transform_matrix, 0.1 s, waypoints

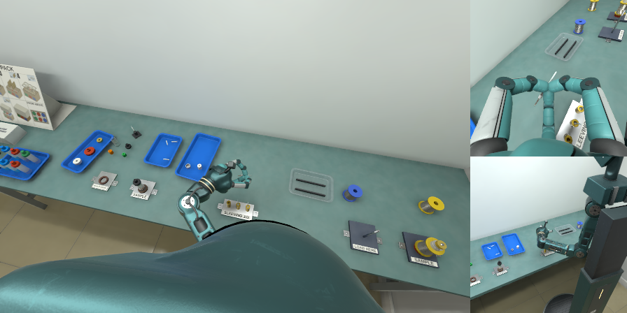R 438 100 154, 59 -65 -47, -78 -33 -52, 0, tips 0 -9 137, 7 4 137, -8 4 137. Base. Camera 96 24 817, 51 19 -84, 34 -94 0
matrix: -0.186 -0.784 0.593 0.438 -0.678 -0.334 -0.655 0.100 0.711 -0.524 -0.469 0.154; gripper: 0.000; thumb: 0.000 -0.009 0.137; index: 0.007 0.004 0.137; middle: -0.008 0.004 0.137
base: 0.000 0.000 0.000

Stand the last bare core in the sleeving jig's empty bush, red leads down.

matrix: -0.144 -0.775 0.616 0.420 -0.567 -0.445 -0.693 0.125 0.811 -0.449 -0.375 0.155; thumb: 0.000 -0.004 0.134; index: 0.002 0.001 0.133; middle: -0.003 0.002 0.133
base: 0.000 0.000 0.001
